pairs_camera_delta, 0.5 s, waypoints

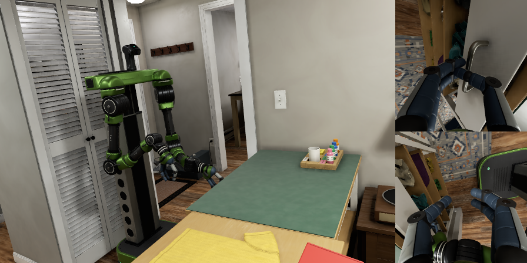R -153 261 1707, 17 97 18, -76 1 65, 36, tips 0 -27 146, 12 26 147, -12 26 147. L 139 325 1769, 64 75 -17, 58 -62 -53, 0, tips 0 -6 132, 12 -1 144, -12 -2 144. Base. Camera 1437, -12 -97 -22

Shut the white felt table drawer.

R: position x=+0 y=+0 z=+0 rotation rx=+0.0 ry=+0.0 rz=+0.1 grip=+1 thumb thumb_x=+0 thumb_y=+0 thumb_z=+0 index index_x=+0 index_y=+1 index_z=+0 middle middle_x=+0 middle_y=+1 middle_z=+0 | L: position x=+13 y=+0 z=-11 rotation rx=-1.0 ry=+1.0 rz=-2.2 grip=+1 thumb thumb_x=+0 thumb_y=+0 thumb_z=+0 index index_x=+0 index_y=+7 index_z=-3 middle middle_x=+0 middle_y=+5 middle_z=-2
